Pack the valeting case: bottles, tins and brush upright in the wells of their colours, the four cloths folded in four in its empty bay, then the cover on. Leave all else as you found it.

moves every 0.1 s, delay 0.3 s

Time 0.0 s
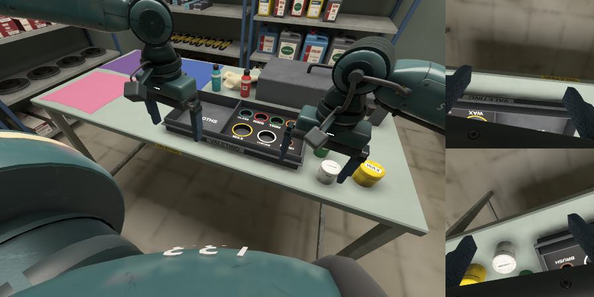C546 R548582315500600500413500549110e603537266 L474571334500600500413500549110e405500310 E530546

hold
E511494
E536480
E567462
E590449
E594447
E575458
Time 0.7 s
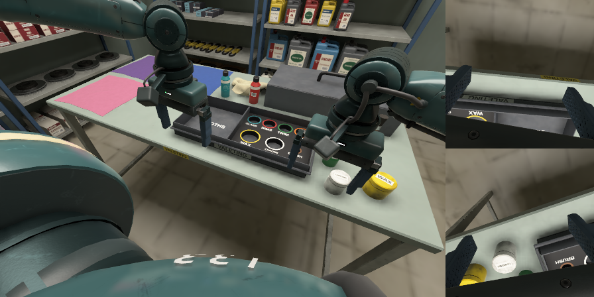C542 R558583308500600500420500560110e607538252 L487572336500600500419500559110e415502320 E537542

hold
hold
hold
hold
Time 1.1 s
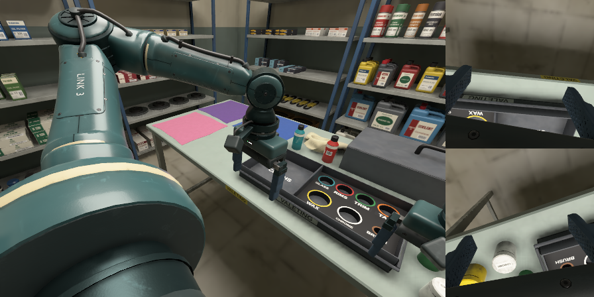C531 R581587283500600500444500583110e608543214 L524576333500600499444500583110e451506342 E557531

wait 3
E494500
E474502
E444505
E410509
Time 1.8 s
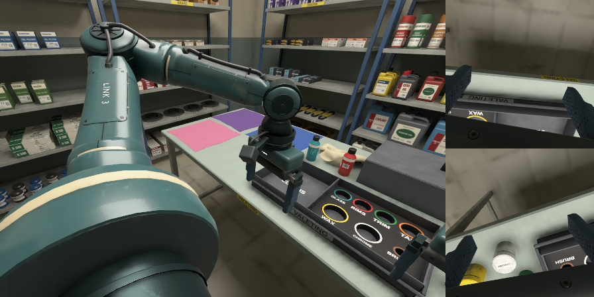C530 R582587281500600500446500584110e608543211 L526577332500600499446501584110e453506343 E558530

E381511
E362513
E356514
E363513
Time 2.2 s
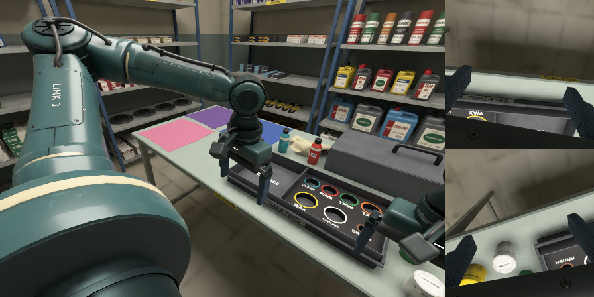C532 R566587300500600500427500568110e609542239 L499576335500600500426501568110e425506327 E543531

E382511
E413508
E449505
hold
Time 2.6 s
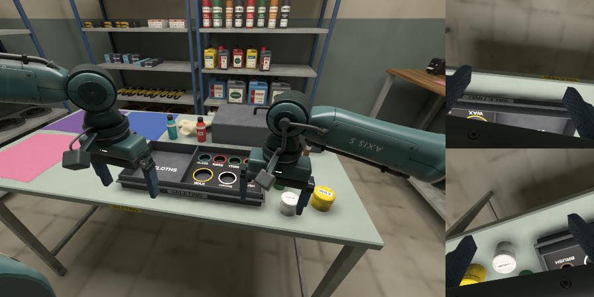C535 R514586324500600499401500514110e583541299 L438575315500600500401501514110e382504267 E509535

hold
hold
hold
hold
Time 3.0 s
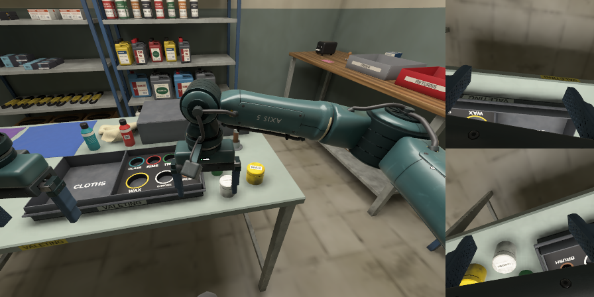C536 R491585325500600499400500491110e565541316 L419574299501600500400501491110e376504239 E495536

hold
R500499500 L500499500
R500495500e500495500 L500495500e500495500
R500487500e500487500 L500487500e500487500
R500480500e500480500 L500480500e500480500
R500475500e500477500 L500475500e500477499
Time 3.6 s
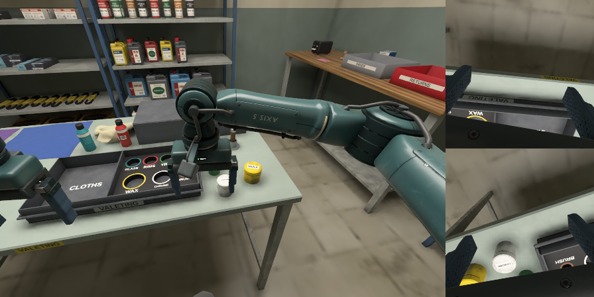C536 R490585325500600499400500491110e564541316 L419574298501600500400501490110e376504238 E495536

R500473500e500476500 L500473500e501477499
R500477500e500478500 L500477500e500479499
R500480500e500480500 L500480500e500480500
R500481500e500480500 L500481500e500480500
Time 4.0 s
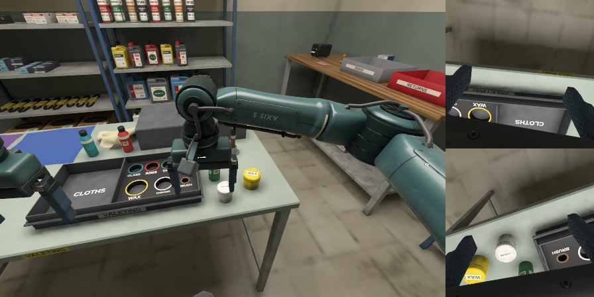C536 R490583325500600500400500491110e564540316 L419573298501600500400501490110e377503238 E495536

R500481500e500480500 L500481500e500480500
R500484500e500482500 L500484500e499481501
R500490500e501487500 L500490500e499485502
hold
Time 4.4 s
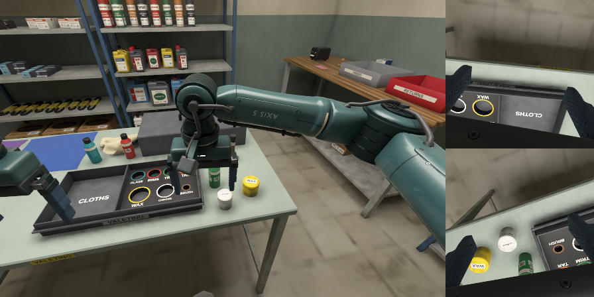C536 R490583325500600499400500491110e564540316 L419572298501600500400501490110e377503238 E495536

hold
hold
hold
hold
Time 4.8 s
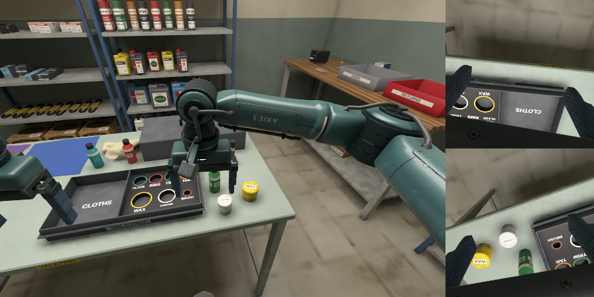C536 R490586325500600499400500491110e564541316 L419575298500600500400500490110e376504238 E495536

L500500500 B503501501
B512504504
B525509508
B537514513
B547517516
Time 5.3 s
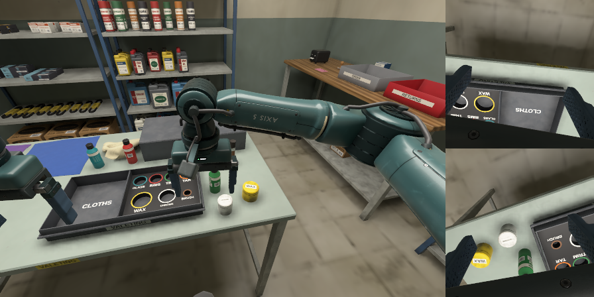C536 R490585325500600500400500491110e564541317 L419574298500600500400500490110e376504239 E495536

B554520518
B558521520
B558521520
B555520519
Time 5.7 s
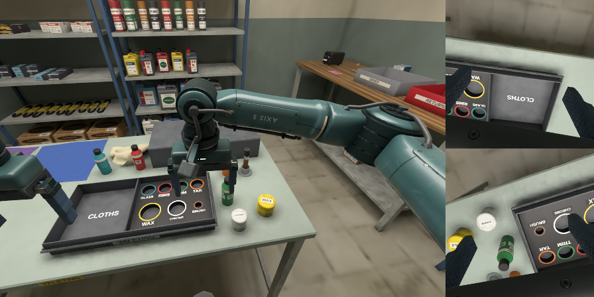C536 R490585325500600500400500491110e564541317 L419574298500600500400500490110e376504238 E495536

B548518517
B539515514
B528511510
B516506505
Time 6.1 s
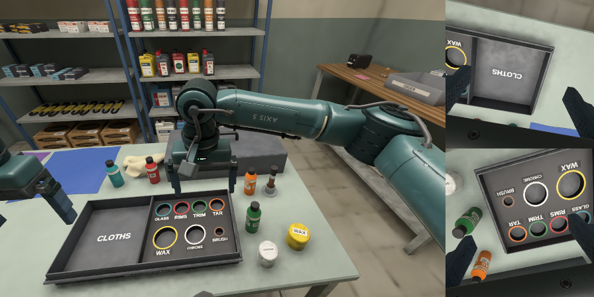C536 R490585325500600499400500491110e564541316 L419574298501600500400501490110e377504238 E495536

hold
hold
hold
hold
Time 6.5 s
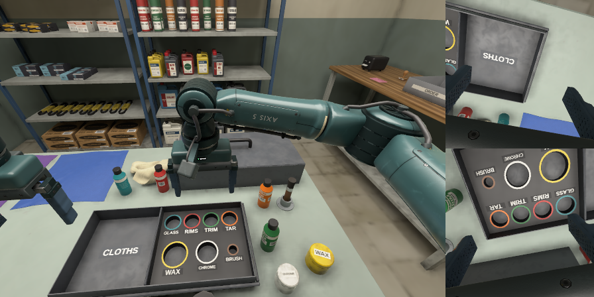C536 R490585325500600499400500491110e564541316 L419574298501600500400501490110e377504238 E495536

hold
hold
hold
E503505
